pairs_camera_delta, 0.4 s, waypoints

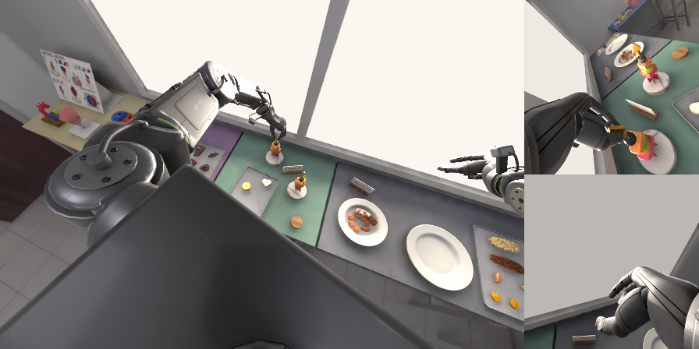R 486 -26 466, -26 -6 96, 88 -41 22, 21, tips 13 16 104, 13 63 105, 5 37 63, -9 34 55, -18 32 50. L 67 -171 812, 0 47 88, -95 -27 15, 5, tips 13 -30 105, 17 -48 106, 5 -47 105, -8 -36 47, -18 -35 43. Base. Head 37 62. Camera 819, 0 -47 -88

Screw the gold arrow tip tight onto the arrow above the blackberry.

R: position x=+0 y=+1 z=-1 grip=-1 thumb thumb_x=+0 thumb_y=+0 thumb_z=+0 index index_x=+0 index_y=+0 index_z=+0 middle middle_x=+0 middle_y=+0 middle_z=+0 ring ring_x=+0 ring_y=+0 ring_z=+0 little little_x=+0 little_y=+0 little_z=+0 | L: position x=+0 y=-5 z=-10 rotation rx=-0.1 ry=-7.1 rz=-12.9 grip=+17 thumb thumb_x=-1 thumb_y=+9 thumb_z=-1 index index_x=+1 index_y=-8 index_z=-1 middle middle_x=+0 middle_y=-9 middle_z=+0 ring ring_x=+0 ring_y=+1 ring_z=+3 little little_x=+0 little_y=+1 little_z=+3 | base forward=+0 left=+0 turn_left=+0.0
